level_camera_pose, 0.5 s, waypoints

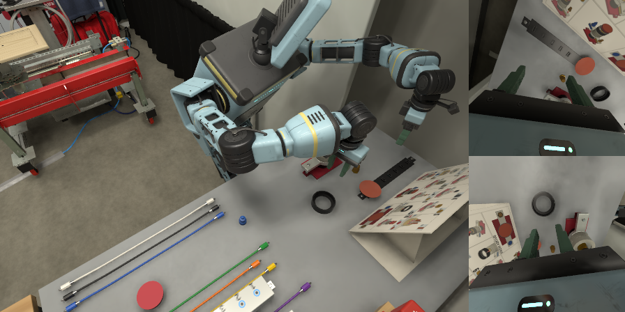R 294 703 528, 0 100 0, -70 0 71, 34. L 557 704 674, 1 100 0, -58 1 -82, 82. Base. Camera 884, -3 77 64, 100 4 0
R573676382500600500430500571034 L639676419501600500442501418082 B500500500

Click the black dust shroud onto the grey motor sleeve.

R572693379500600500430500571090
